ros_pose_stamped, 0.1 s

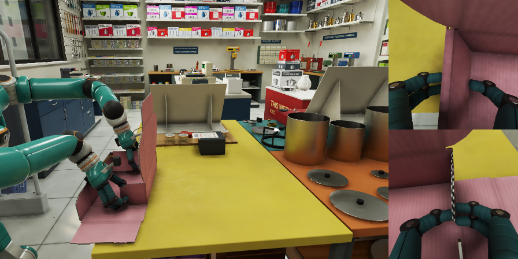R 573 -129 829, 60 -6 -80, -13 -99 -2, 0, tips 0 -6 127, 12 10 129, -12 10 126. L 589 100 841, 34 -1 -94, -4 -100 -1, 41, tips 0 35 130, 12 -24 130, -12 -24 130. Base. Camera 714 -809 1254, 9 95 -29, 100 -10 0
right_pose: {position: {x: 0.5733, y: -0.1287, z: 0.8287}, orientation: {x: 0.947, y: -0.064, z: 0.316, w: 0.011}}
right_gripper: {position: 0.0000}
right_thumb: {thumb_x: 0.0000, thumb_y: -0.0057, thumb_z: 0.1274}
right_index: {index_x: 0.0115, index_y: 0.0098, index_z: 0.1289}
right_middle: {middle_x: -0.0115, middle_y: 0.0099, middle_z: 0.1265}
left_pose: {position: {x: 0.5891, y: 0.1001, z: 0.8412}, orientation: {x: 0.985, y: -0.022, z: 0.172, w: 0.000}}
left_gripper: {position: 0.0413}
left_thumb: {thumb_x: 0.0000, thumb_y: 0.0345, thumb_z: 0.1302}
left_index: {index_x: 0.0115, index_y: -0.0237, index_z: 0.1302}
left_middle: {middle_x: -0.0115, middle_y: -0.0241, middle_z: 0.1305}
base: {forward: 0.0000, left: 0.0000, turn_left: 0.000}

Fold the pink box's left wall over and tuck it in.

right_pose: {position: {x: 0.5705, y: -0.1282, z: 0.8096}, orientation: {x: 0.949, y: -0.063, z: 0.309, w: 0.011}}
right_gripper: {position: 0.0002}
right_thumb: {thumb_x: 0.0000, thumb_y: 0.0062, thumb_z: 0.1195}
right_index: {index_x: 0.0115, index_y: -0.0005, index_z: 0.1238}
right_middle: {middle_x: -0.0115, middle_y: -0.0016, middle_z: 0.1235}
left_pose: {position: {x: 0.5912, y: 0.1046, z: 0.8371}, orientation: {x: 0.985, y: -0.022, z: 0.171, w: 0.000}}
left_gripper: {position: 0.0364}
left_thumb: {thumb_x: 0.0000, thumb_y: 0.0336, thumb_z: 0.1302}
left_index: {index_x: 0.0115, index_y: -0.0192, index_z: 0.1302}
left_middle: {middle_x: -0.0115, middle_y: -0.0190, middle_z: 0.1305}
